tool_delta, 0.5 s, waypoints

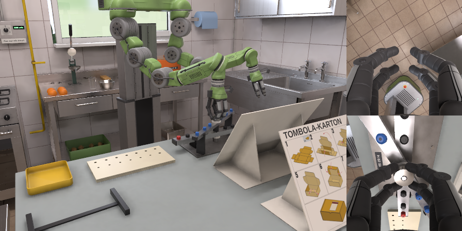R 199 422 1276, 0 100 -1, 50 0 -87, 10, tips 18 -17 147, 18 9 145, -18 14 146, -18 -11 145. L 532 418 1701, 33 94 -4, -8 -1 -100, 18, tips 18 17 146, 18 -17 147, -18 -17 147, -18 17 147. Base. Camera 554, 0 31 95, 100 1 0

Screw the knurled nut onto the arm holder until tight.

R499500489500500504535t500489500i500522502m500515501r500480502 L500500500500500500500t500500500i500500500m500501499r500499500 B500500500
